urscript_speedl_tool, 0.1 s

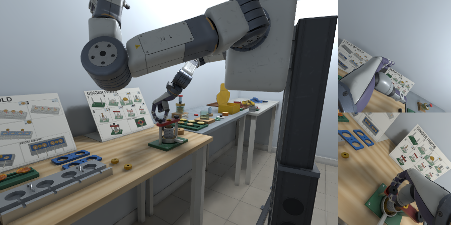R -39 220 956, 1 100 -1, -91 1 42, 22, tips 15 28 124, 24 64 125, 6 66 125, -10 40 59, -21 40 53. L -218 -238 817, 17 34 92, 98 -9 -15, 96, tips 15 12 123, 21 -106 124, 4 -106 125, -13 -107 122, -28 -104 102. Base. Camera 368, 0 19 98, 100 -1 0

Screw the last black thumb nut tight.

speedl(in_tool([-0.001, 0.000, 0.004, 0.03, -0.02, 1.96]), a=5) # right
rq_move(237) # right
set_thumb([0.000, 0.000, 0.000]) # right
set_index([0.000, 0.000, 0.000]) # right
set_middle([0.000, 0.000, 0.000]) # right
set_ring([0.001, 0.009, -0.012]) # right
set_little([-0.003, 0.006, -0.014]) # right
speedl(in_tool([0.000, 0.000, 0.000, 0.00, 0.00, 0.00]), a=5) # left
rq_move(0) # left
set_thumb([0.000, 0.000, 0.000]) # left
set_index([0.000, 0.000, 0.000]) # left
set_middle([0.000, 0.000, 0.000]) # left
set_ring([0.000, 0.000, 0.000]) # left
set_little([0.000, 0.000, 0.000]) # left
set_base([0.000, 0.000, 0.00])
